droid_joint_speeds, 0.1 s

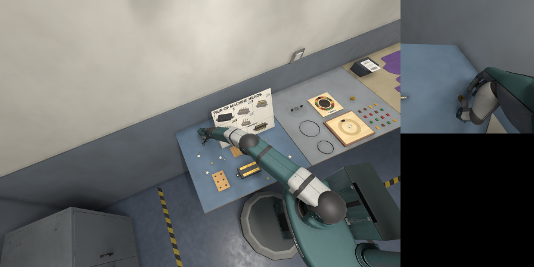R joints 57 88 50 5 2, 471 -595 15, 2 1 -100, 53 -85 0, 13, tips 17 27 107, 17 67 108, 7 43 74. Torso joints 878. Base. Camera 409 46 1205, 6 -50 -87, -98 12 -13

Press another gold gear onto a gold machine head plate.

[-0.01, 0.10, -0.10, 0.00, 0.01, 0.87, 0.000, 0.000, 0.000, 0.000, 0.000, 0.000, 0.000, 0.000, 0.000, 0.000, 0.000, 0.000, 0.00]
